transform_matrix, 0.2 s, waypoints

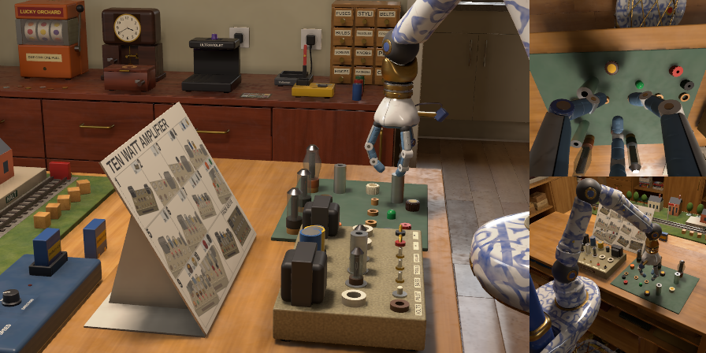R 378 -245 104, 0 1 -100, 53 85 1, 37, tips 0 -27 146, 23 13 146, -23 13 147. Base. Camera 341 1435 594, 17 -94 -30, -98 -18 0
matrix: -0.850 0.526 0.003 0.378 0.526 0.850 0.008 -0.245 0.002 0.008 -1.000 0.104; gripper: 0.037; thumb: 0.000 -0.027 0.146; index: 0.023 0.013 0.146; middle: -0.023 0.013 0.147
base: 0.000 0.000 0.000

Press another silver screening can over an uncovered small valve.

matrix: -0.841 0.541 0.002 0.372 0.541 0.841 -0.001 -0.301 -0.002 0.001 -1.000 0.098; thumb: 0.000 -0.026 0.146; index: 0.023 0.014 0.146; middle: -0.023 0.014 0.147
base: 0.000 0.000 0.001
